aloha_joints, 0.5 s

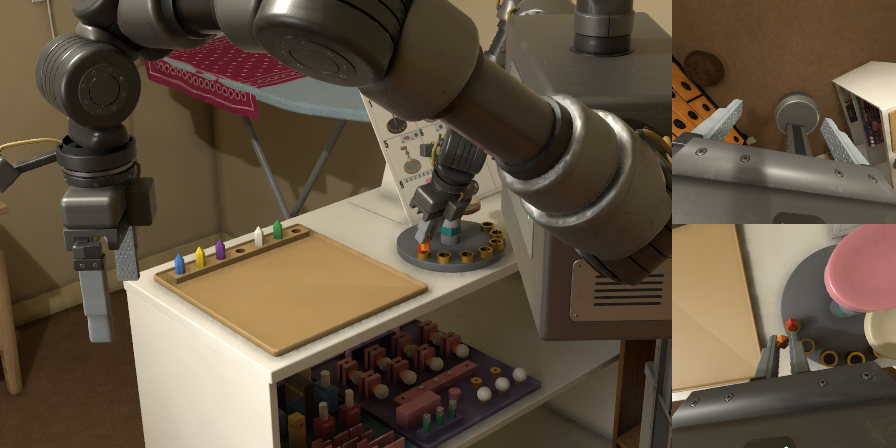R joints 44 104 -108 120 -8 -36 -47, 206 -644 857, 29 -32 -90, -75 -66 0, 14. L joints 136 26 -129 91 -74 39 146, 548 285 1221, 0 0 -100, 0 -100 0, 110. Torso joints 797. Camera 310 1188 1688, 3 -91 -40, -100 -2 -3
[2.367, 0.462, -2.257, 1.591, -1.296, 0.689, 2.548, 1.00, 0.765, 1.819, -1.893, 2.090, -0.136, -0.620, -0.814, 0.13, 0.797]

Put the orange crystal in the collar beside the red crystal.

[2.367, 0.463, -2.257, 1.591, -1.296, 0.689, 2.548, 1.00, 0.731, 1.826, -1.902, 2.004, -0.184, -0.439, -0.795, 0.00, 0.797]
